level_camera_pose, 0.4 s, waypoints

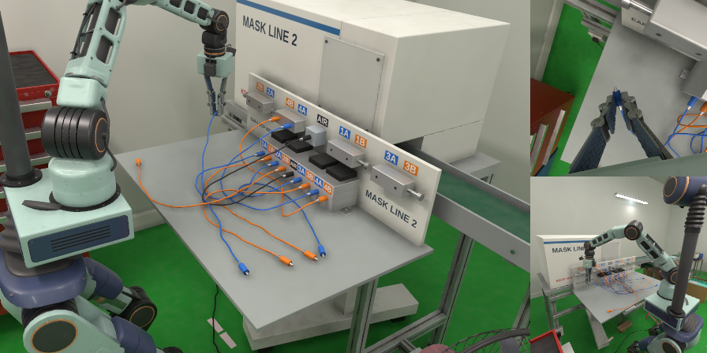R -127 566 1482, 3 100 9, 95 0 -30, 12. Base. Camera 696, 2 48 88, 100 -5 0
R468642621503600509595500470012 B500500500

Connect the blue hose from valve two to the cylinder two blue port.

R482633617506600507572500431000
